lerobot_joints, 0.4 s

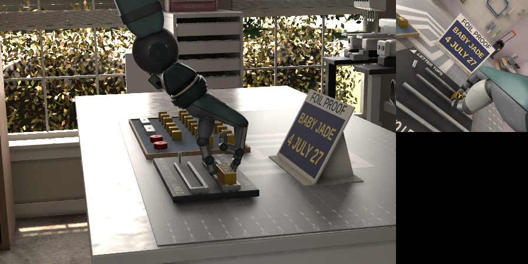R joints 90 76 84 -17 0, 72 -607 41, 0 0 -100, -1 -100 0, 9, tips 16 29 124, 16 61 126, 6 45 63. Torso joints 969. Base. Camera -1003 -364 348, 96 -18 -22, -19 -98 -2
{"j1.pos": 90.3, "j2.pos": 75.8, "j3.pos": 84.4, "j4.pos": -17.3, "j5.pos": 0.4, "grip.pos": 10, "thumb_x.pos": 15.9, "thumb_y.pos": 28.6, "thumb_z.pos": 124.4, "index_x.pos": 15.5, "index_y.pos": 61.2, "index_z.pos": 125.6, "middle_x.pos": 6.2, "middle_y.pos": 44.7, "middle_z.pos": 62.6, "t1.pos": 969.3, "forward.pos": 0.0, "left.pos": 0.0, "turn_left.pos": 0.0}

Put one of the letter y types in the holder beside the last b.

{"j1.pos": 90.3, "j2.pos": 75.8, "j3.pos": 84.4, "j4.pos": -17.3, "j5.pos": 0.4, "grip.pos": 19, "thumb_x.pos": 14.9, "thumb_y.pos": 23.8, "thumb_z.pos": 124.3, "index_x.pos": 15.4, "index_y.pos": 70.3, "index_z.pos": 125.4, "middle_x.pos": 6.2, "middle_y.pos": 43.6, "middle_z.pos": 70.0, "t1.pos": 969.2, "forward.pos": -0.2, "left.pos": 0.0, "turn_left.pos": 0.0}
